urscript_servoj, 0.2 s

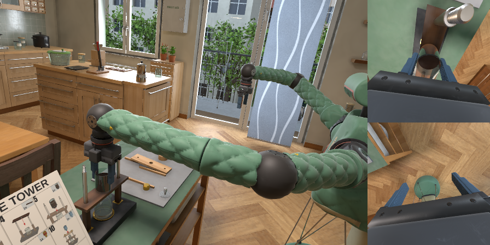R joints 115 49 -94 115 -69 97 -114, 658 -185 261, 0 0 -100, 0 -100 0, 110. L joints 122 66 -121 63 102 -94 92, 793 813 182, 0 0 -100, -99 -13 0, 54. Torso joints 451. Base. Camera 244 1307 660, 45 -82 -35, -86 -51 10
servoj([2.0099, 0.8557, -1.6374, 1.9996, -1.2036, 1.6888, -1.9846]) # right
rq_move(0) # right
servoj([2.1222, 1.1519, -2.1084, 1.1026, 1.7721, -1.6361, 1.6040]) # left
rq_move(130) # left
set_torso([0.451])
set_base([0.000, 0.000, 0.0000])

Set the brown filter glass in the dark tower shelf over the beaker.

servoj([2.1202, 1.1500, -2.1081, 1.0990, 1.7737, -1.6360, 1.6022]) # left
rq_move(98) # left
set_base([0.000, 0.000, -0.0003])
